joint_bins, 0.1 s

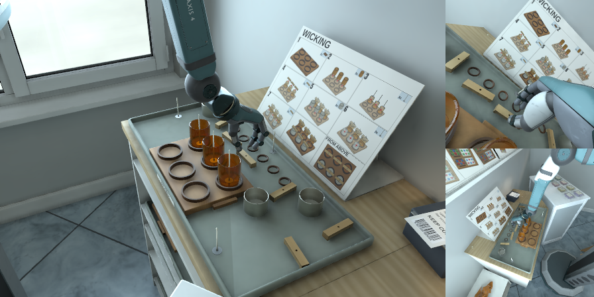R joints -19 83 86 -28 2, 591 198 57, 2 3 -100, 96 29 3, 24, tips 15 28 124, 21 66 125, 4 67 125. Torso joints 936. Camera 426 -598 627, 11 81 -58, 99 -13 0

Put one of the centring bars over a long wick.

128 134 122 128 128 65 128 128 128 128 128 128 128 128 128 128
